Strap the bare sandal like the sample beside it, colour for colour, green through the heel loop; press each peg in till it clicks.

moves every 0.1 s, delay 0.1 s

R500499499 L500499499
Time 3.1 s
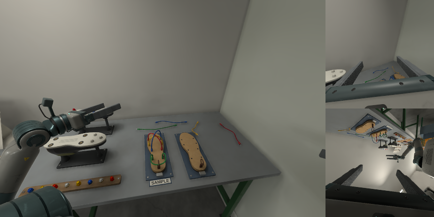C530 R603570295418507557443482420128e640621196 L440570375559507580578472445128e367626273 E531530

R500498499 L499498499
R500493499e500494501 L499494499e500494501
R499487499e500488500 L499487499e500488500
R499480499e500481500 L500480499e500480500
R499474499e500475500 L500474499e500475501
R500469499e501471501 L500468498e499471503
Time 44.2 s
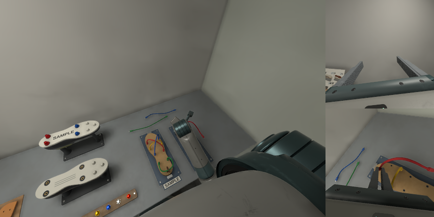C549 R529677362519582554580520443009e562659265 L341562260464507593589472537128e388619143 E473549

R487511476488489481500e481502505
R491512482e483502492
R496511490e489501488
R499509494
hold
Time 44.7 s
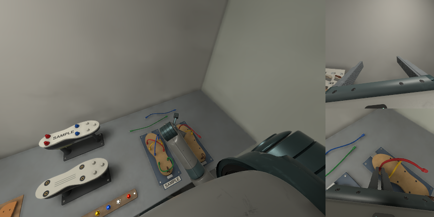C549 R525681355528583548586500450009e557659265 L341562260464507593589471537128e388619143 E473549

R501502500
hold
hold
hold
hold
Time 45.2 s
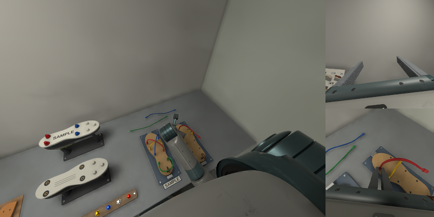C549 R525682355528583548586500450009e556659263 L341562260464507593589472537128e388619143 E473549

hold
hold
R502499500
hold
hold
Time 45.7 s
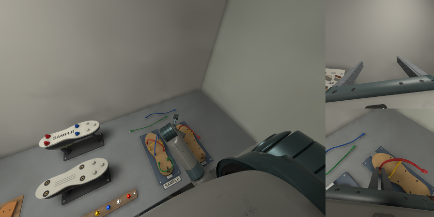C549 R525682355528583548586500450009e556659263 L341562260464507593589472537128e388619143 E473549

R502501499
R503503499
R503506499
R502508499
R501509499
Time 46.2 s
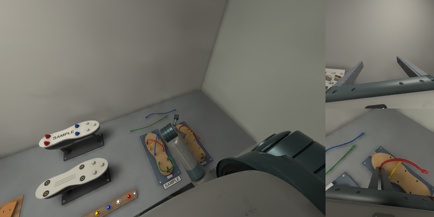C549 R526683355528583548586500450009e557659263 L341562260464507593589472537128e388619143 E473549

R501510499
R501512498
R502516497
R503518496
R503518496
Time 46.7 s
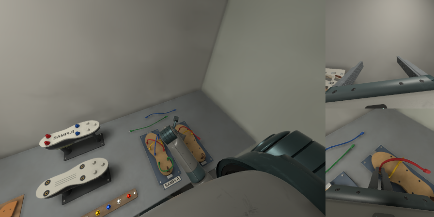C549 R526686356528582550586501450009e558660262 L341562260464507593589471537128e389619144 E473549

R503516496
R503514496
R502508497
R502502498
R502501499
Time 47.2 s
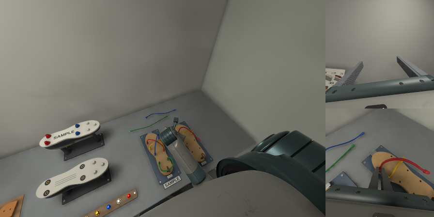C549 R526686356528582551587502450009e558659260 L342562260464507593589472537128e388619144 E473549

hold
hold
hold
hold
hold
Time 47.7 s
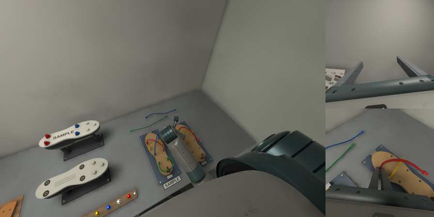C549 R525686355527583549587501450009e557659261 L341562260464507593589472537128e388619143 E473549

R501500500500500500500
hold
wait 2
R501500500500500500513
hold
hold
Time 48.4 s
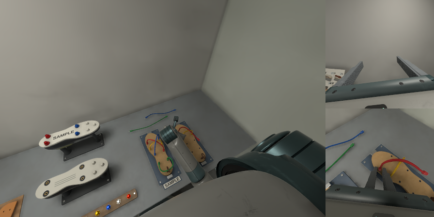C549 R525686356527583549587501450022e557659261 L341562260464507593589472537128e388619143 E473549

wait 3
R501496496
R499492492499500500500
R495484486e488501493
R492476482500500500504e474501484
R493472478500500499500e465500476
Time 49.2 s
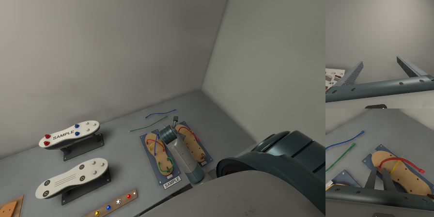C549 R524682352527583548587500450024e554660259 L341562260464507593589472537128e388619143 E473549

R497471477499499497500e463498474
R507472474496495486500e463497476
R517473472492489474500e464495476
R526475471488484464500e474496478
R531478471486481460500e489496480
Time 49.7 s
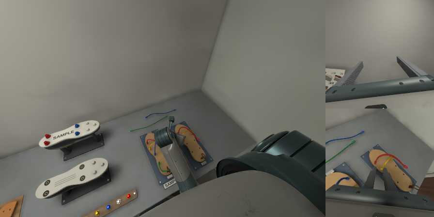C549 R526670341541579546589477460026e540658249 L341562260464507593589472537128e388619144 E473549

R537482473485480459500e506498479
R542486475484479461500e513496470
R544493480484477465500e522495463
R543499487485476470500e526492457
R536506496490477478500e535493465
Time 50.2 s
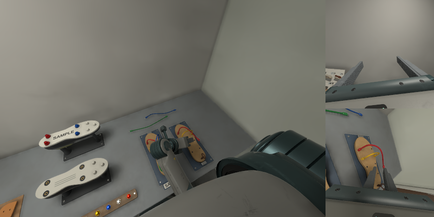C549 R542666332564560548570428497026e545657236 L341562260464507593589472537128e388619144 E473549

R528511503494481486500e540494477
R519513508497487494500
R513512511
R508509509
R505506507500500500500
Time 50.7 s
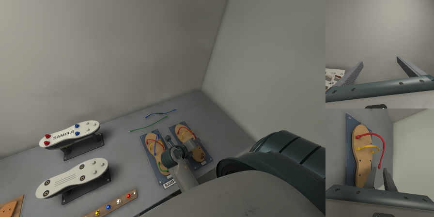C549 R550670335562556556559421514026e557655231 L341562260464507593589472537128e388619144 E473549

hold
hold
hold
hold
R504503506500499501500
R506506512
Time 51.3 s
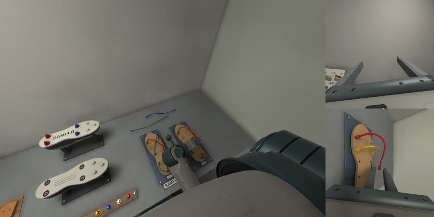C549 R551671336562555555559421513026e557656232 L341562260464507593589472537128e388619144 E473549

R508508515
R508508513
R506506508
hold
hold
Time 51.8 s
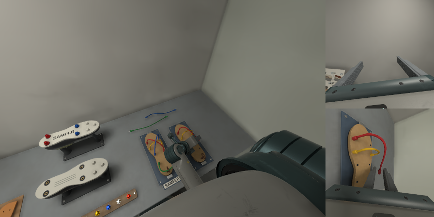C549 R554674340561556556560421514026e559656235 L341562260464507593589472537128e388619143 E473549

R501499500500500500497
R501500501
R501500501500500500495
hold
hold
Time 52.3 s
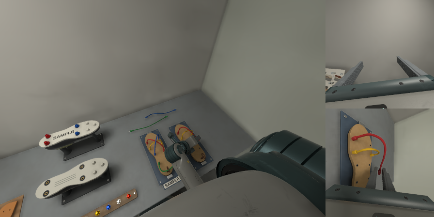C549 R554674341561556556560421514018e559656235 L341562260464507593589472537128e388619144 E473549

R501500500500500500483
hold
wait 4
R499496501
R496493502502500501500
R492490503508501505500
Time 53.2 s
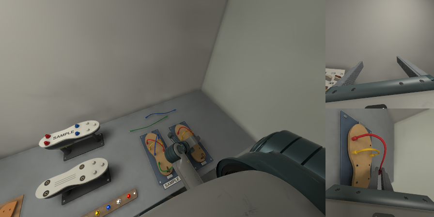C549 R554674341561556556559421514010e559656235 L341562260464507593589472537128e388619144 E473549

R489490502515503510500
R488491502524506518500e505494479
R488495502531507524500e510491473
R492501503534508529500e518489470
R497507505533508532500
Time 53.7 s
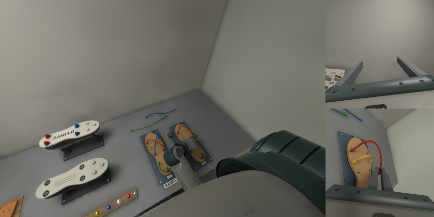C549 R549670342555550567575434488010e560654228 L341562260464507593589472537128e388619144 E473549

R505514507530508535500
R512519509527507536500
R515521509522506533500
R514520507516505528500
R510516505510503519500
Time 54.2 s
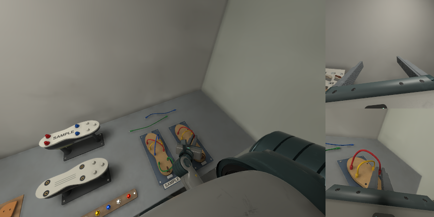C549 R551676345542543580591481463010e568650220 L341562260464507593589472537128e388619144 E473549

R506511503505502511500
R503507501
hold
hold
hold
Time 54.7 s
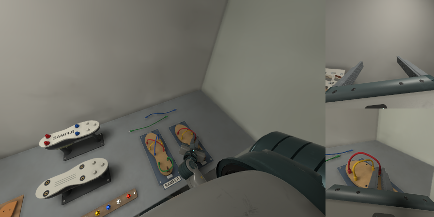C549 R553680346537542583591500459010e571649218 L341562260464507593589472537128e388619144 E473549

R501502500e502501502
R500504500e502501502
R500506500
R500508500
R501509500
R501510500
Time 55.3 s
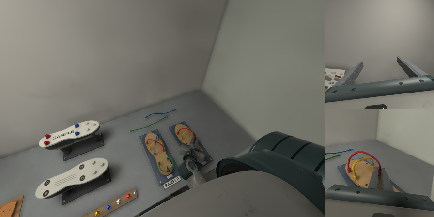C549 R553682346537542583591500459010e572649218 L341562260464507593589472537128e388619144 E473549

R501513499
R502517497499500501500
R502518497
R502519497
hold
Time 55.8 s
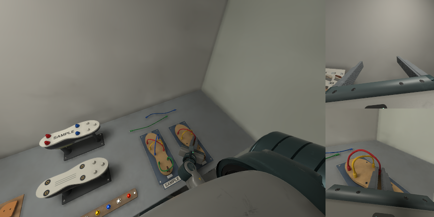C549 R553685347537540584591501459010e572649218 L341562260464507593589471537128e388619144 E473549

R502515497
R502510499
R501504500
R501502500
hold
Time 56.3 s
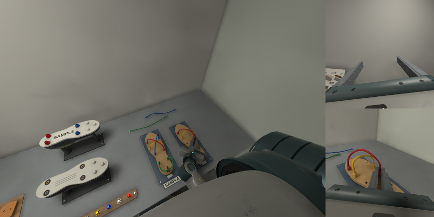C549 R553685347537540584591501459010e571649218 L342562260464507593589471537128e388619144 E473549

hold
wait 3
R501500500500500500500
hold
hold
hold
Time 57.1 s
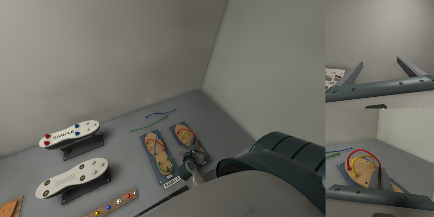C549 R553685346537542583591500459010e571649218 L341562260464507593589472537128e388619144 E473549

R501500500500500500511
hold
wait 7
R501501501499500500500
hold
hold
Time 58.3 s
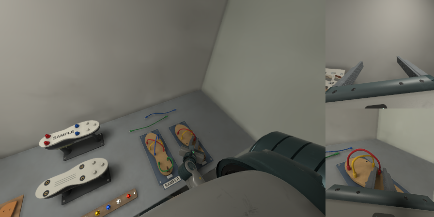C549 R553685346537542583591500459021e571649218 L341562260464507593589472537128e388619144 E473549

R501500500
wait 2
R498499495
R496497489
R493493483
R491489481501500501504
